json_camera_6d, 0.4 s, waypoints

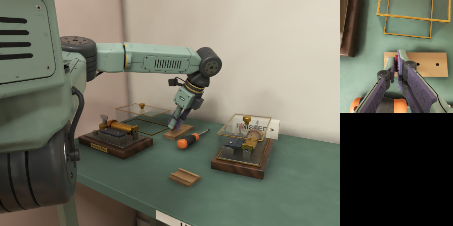R 13 37 858, -40 77 51, 56 -24 79, 4. Base. Camera 1143, -3 -96 -28
{"arm": {"position": [0.013, 0.037, 0.858], "rotation": [-0.730, -0.597, 0.332, 0.557, -0.240, 0.795], "gripper": 0.004}, "base": [0.000, 0.000, 0.000]}

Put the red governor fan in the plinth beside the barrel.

{"arm": {"position": [0.005, -0.001, 0.846], "rotation": [-0.750, -0.566, 0.343, 0.571, -0.290, 0.768], "gripper": 0.000}, "base": [0.000, 0.000, 0.000]}
